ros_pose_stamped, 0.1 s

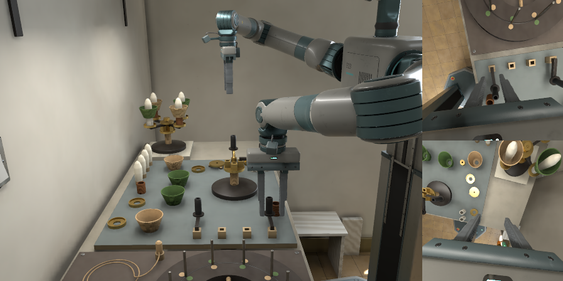R 461 -371 293, 0 0 -100, -11 -99 0, 70. L 476 225 78, 1 6 -100, 98 -20 0, 40. Base. Camera 760 1056 564, -15 -94 -31, -99 17 -3
right_pose: {position: {x: 0.4606, y: -0.3705, z: 0.2930}, orientation: {x: -0.998, y: 0.057, z: 0.000, w: 0.002}}
right_gripper: {position: 0.0704}
left_pose: {position: {x: 0.4758, y: 0.2249, z: 0.0784}, orientation: {x: -0.774, y: -0.632, z: -0.023, w: 0.018}}
left_gripper: {position: 0.0400}
base: {forward: 0.0000, left: 0.0000, turn_left: 0.000}

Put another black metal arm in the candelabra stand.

right_pose: {position: {x: 0.4606, y: -0.3704, z: 0.2931}, orientation: {x: -0.998, y: 0.057, z: 0.000, w: 0.002}}
left_pose: {position: {x: 0.4759, y: 0.2246, z: 0.0716}, orientation: {x: -0.772, y: -0.635, z: -0.023, w: 0.019}}
